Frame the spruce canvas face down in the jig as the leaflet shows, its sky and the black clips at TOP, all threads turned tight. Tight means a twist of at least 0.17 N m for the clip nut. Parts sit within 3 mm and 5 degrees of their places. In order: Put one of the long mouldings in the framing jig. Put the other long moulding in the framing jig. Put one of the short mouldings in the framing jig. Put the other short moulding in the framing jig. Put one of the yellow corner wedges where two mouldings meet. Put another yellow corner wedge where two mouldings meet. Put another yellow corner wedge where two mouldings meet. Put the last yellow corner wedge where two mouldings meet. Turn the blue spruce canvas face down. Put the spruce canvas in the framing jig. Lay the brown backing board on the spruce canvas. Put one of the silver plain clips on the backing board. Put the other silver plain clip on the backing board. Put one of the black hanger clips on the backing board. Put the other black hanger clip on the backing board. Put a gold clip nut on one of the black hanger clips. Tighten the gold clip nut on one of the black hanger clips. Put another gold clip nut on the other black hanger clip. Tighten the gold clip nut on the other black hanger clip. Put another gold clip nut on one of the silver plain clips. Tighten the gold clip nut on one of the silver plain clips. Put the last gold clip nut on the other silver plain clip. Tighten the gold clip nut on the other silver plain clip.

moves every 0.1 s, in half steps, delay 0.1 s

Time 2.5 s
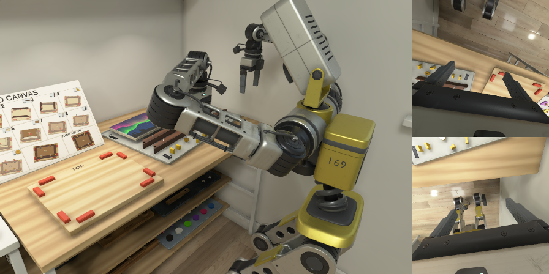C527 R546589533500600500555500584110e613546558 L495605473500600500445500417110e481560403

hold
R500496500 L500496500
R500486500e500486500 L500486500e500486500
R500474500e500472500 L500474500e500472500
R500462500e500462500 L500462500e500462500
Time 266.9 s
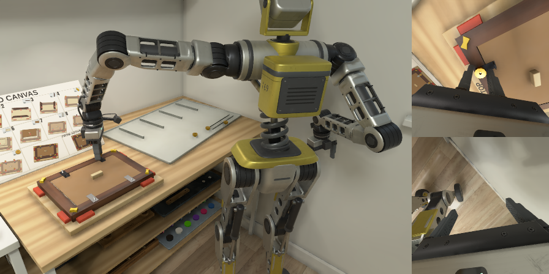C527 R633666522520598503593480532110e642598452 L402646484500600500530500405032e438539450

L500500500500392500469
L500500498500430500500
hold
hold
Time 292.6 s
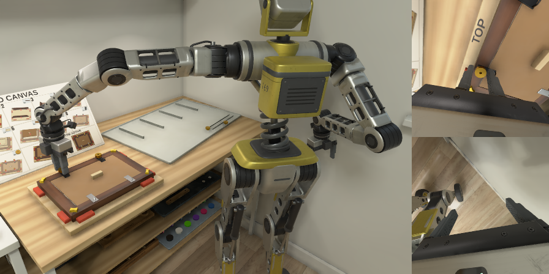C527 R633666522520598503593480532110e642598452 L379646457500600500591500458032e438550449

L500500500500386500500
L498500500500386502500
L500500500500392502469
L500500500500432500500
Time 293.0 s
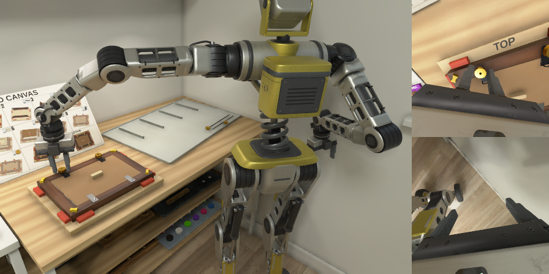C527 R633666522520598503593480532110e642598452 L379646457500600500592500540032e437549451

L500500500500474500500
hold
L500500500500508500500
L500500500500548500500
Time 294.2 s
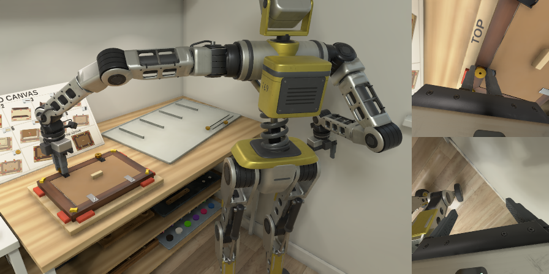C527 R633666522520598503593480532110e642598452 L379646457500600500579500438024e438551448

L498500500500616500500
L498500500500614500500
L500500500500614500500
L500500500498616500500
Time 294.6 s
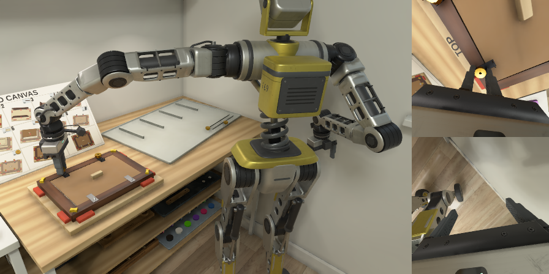C527 R633666522520598503593480532110e642598452 L379646457500600500495500400024e439552447

L500502500500616500500
L500502500500614500500
L500502500500614500500
L500502500500616500500
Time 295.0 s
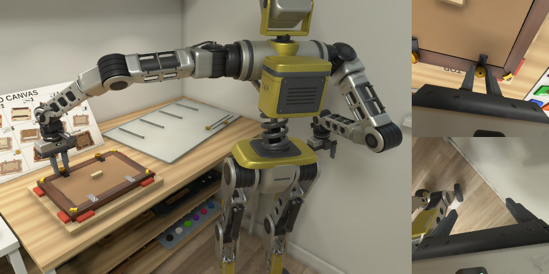C527 R633666522520598503593480532110e642598452 L379646457500600500429500429024e439553446

L500502502500616500500
L500502502500616500500
L500502502500614500500
L500502502500614500500
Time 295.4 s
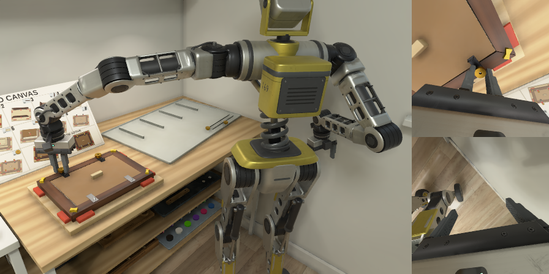C527 R633666521520598503593480532110e642598452 L379646457500600500400500507024e440555445

L502502500500616500500
L502502500500616500500
L502502500500616500500
L500502500500614500500
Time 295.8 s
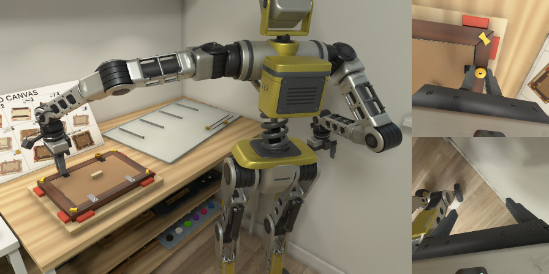C527 R633666522520598503593480532110e642598452 L379646457500600500439500579024e441557444

L500502500500606500500
L500502500500568500500
L500502500500526500500
hold
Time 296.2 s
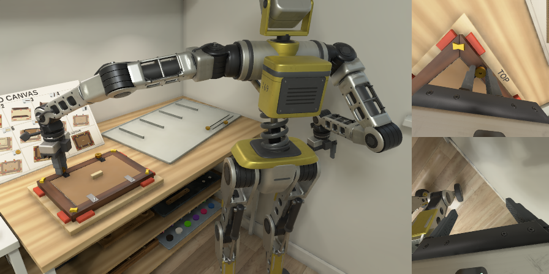C527 R633666522520598503593480532110e642598452 L379646457500600500506500600024e441558443

hold
L502502500500500500510
L502502500500500500507
hold
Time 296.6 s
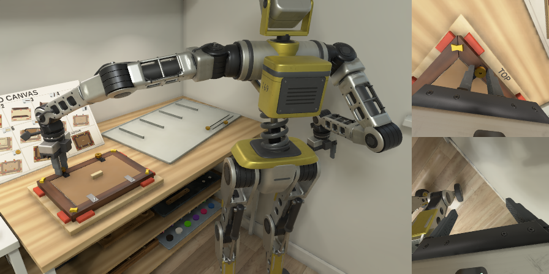C527 R633666522520598503593480532110e642598452 L379646457500600500507500600031e441558443

hold
L500500500500492500500
L498500500500452500500
L498500500500410500500
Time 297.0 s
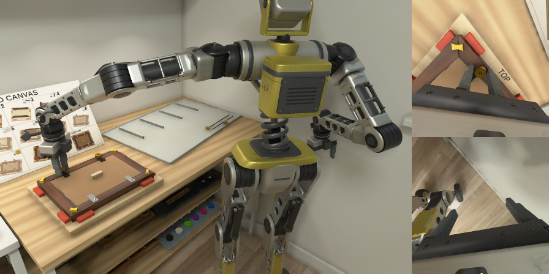C527 R633666522520598503593480532110e642598452 L379647458500600500501500600031e441558443

L500498500500390500500
L502498500500386500500
L500500500500384500500
L500500500500384500500
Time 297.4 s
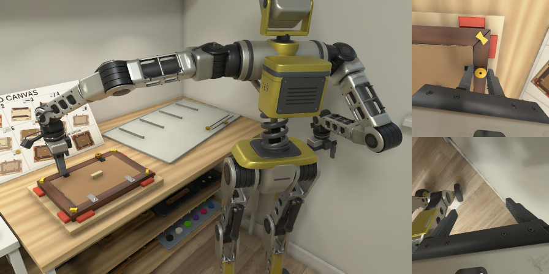C527 R633666522520598503593480532110e642598452 L379646457500600500429500570031e441557443

L500500500500386500500
L500500500500386500500
L500500500500384500500
L500500500500384500500
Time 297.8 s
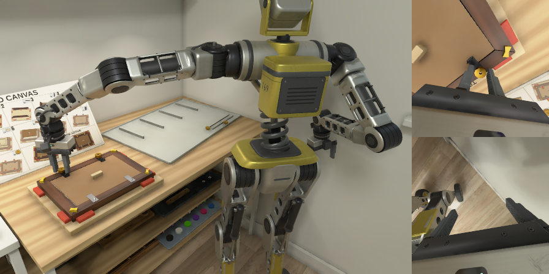C527 R633666522520598503593480532110e642598452 L379646457500600500400500493031e440555445

L500500500500386500500
L500498500500386500500
L500498500500384500500
L502500500500384500500
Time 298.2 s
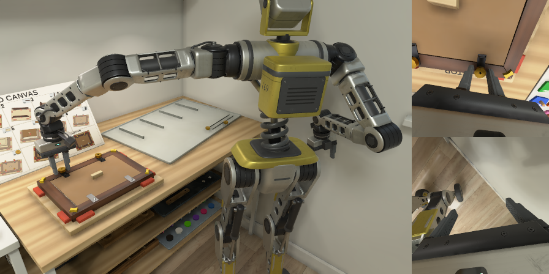C527 R633666522520598503593480532110e642598452 L379646457500600500448500415031e439553446

L500500500500386502500
L500500500500386502500
L500500500500386500500
L502500500500386500500
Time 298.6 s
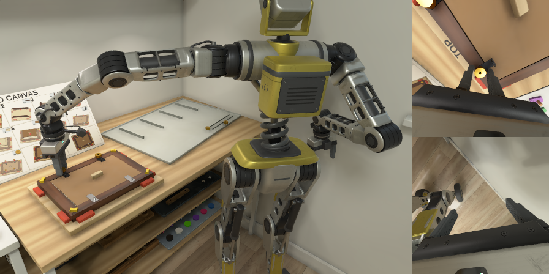C527 R633666522520598503593480532110e642598452 L379646457500600499519500402031e439552447

L500500500500384500500
L500500500502384500500
L500500500500386500500
L500500500500386500500
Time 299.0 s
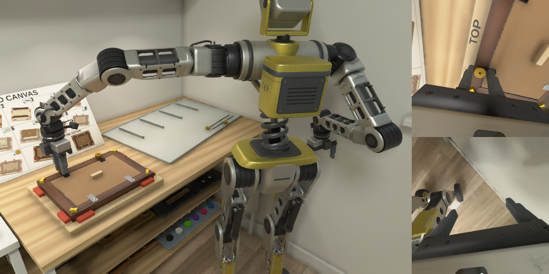C527 R633666522520598503593480532110e642598452 L379646457500600500591500458031e438550449

L500500500500386502500
L500500500500384502500e500496498
L502500500500384500500
L502500500500394500469
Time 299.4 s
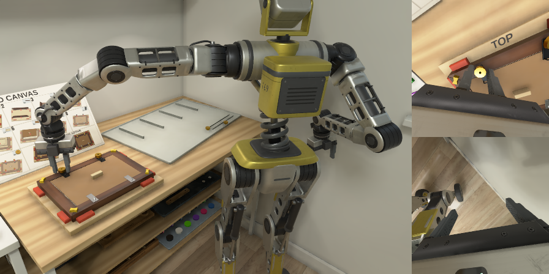C527 R633666522520598503593480532110e642598452 L379646457500600500595500531031e437549450

L500500500500432500500
hold
hold
L500500502500508500500
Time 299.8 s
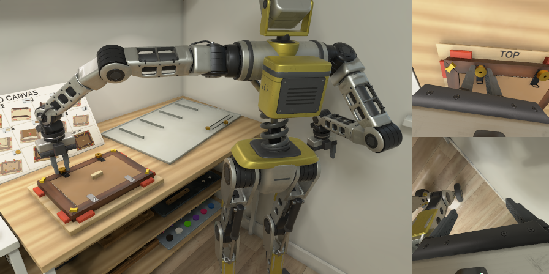C527 R633666522520598503593480532110e642598452 L379646457500600500575500566024e437549451

L500500502500548500500
L500500502500590500500
L500500502500610500500
L500500502500614500500
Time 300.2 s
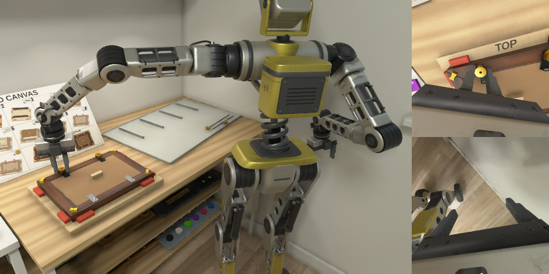C527 R633666521520598503593480532110e642598452 L379646457500600500596500528024e437549450

L502500502500616498500
L502500502500616498500
Re498500500 L502500502500616498500e505510488
L504500502500616498500
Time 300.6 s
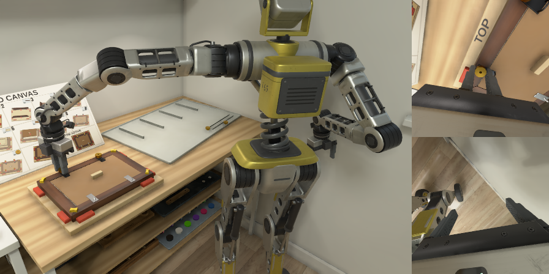C527 R633666521520598503593480532110e642598452 L379646457499600500585500447024e438550449

L504500502500616498500
L504500502500616498500
L504500500500616498500
L504500500500616498500
